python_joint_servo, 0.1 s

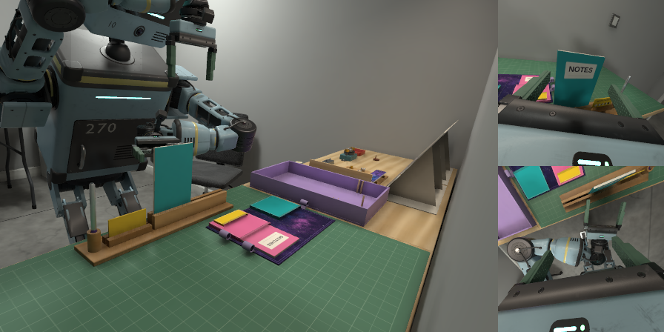R joints 157 -1 -86 72 -56 104 -102, 427 65 358, 0 0 -100, 0 -100 0, 110. L joints 103 16 -101 130 -23 -100 89, 472 -32 158, 96 -28 -1, -28 -96 -1, 110. Torso joints 351. Base. Camera 1103 -419 359, -65 71 -28, 72 69 10
right.servo_j([2.741, -0.012, -1.494, 1.252, -0.981, 1.809, -1.780])
right.gripper.move(0.110)
left.servo_j([1.792, 0.278, -1.757, 2.277, -0.404, -1.741, 1.562])
left.gripper.move(0.110)
torso.move(0.351)
base.move(0.000, 0.000, 0.000)

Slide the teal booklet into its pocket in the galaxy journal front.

right.servo_j([2.740, -0.012, -1.494, 1.253, -0.981, 1.808, -1.780])
left.servo_j([1.798, 0.286, -1.729, 2.213, -0.382, -1.667, 1.583])
